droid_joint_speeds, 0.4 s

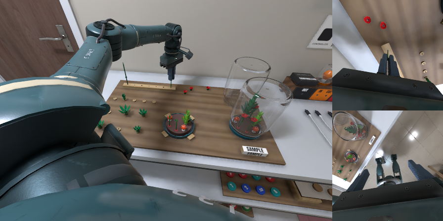R joints 154 13 -126 72 -28 100 -136, 408 -85 1273, 0 0 -100, 0 -100 0, 110. L joints 97 55 -109 53 -78 82 -91, 542 506 912, 0 0 -100, -100 -4 0, 6. Torso joints 364. Base. Head 47 44. Camera 86 60 1296, 49 52 -70, 73 -69 0

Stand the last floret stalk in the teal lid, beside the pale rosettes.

[0.00, 0.00, 0.00, 0.00, 0.00, 0.00, 0.00, 0.00, 0.31, 0.25, -0.04, 0.78, -0.11, 0.15, 0.35, 0.94, 0.000, 0.000, 0.000, 0.000, 0.00, 0.00]
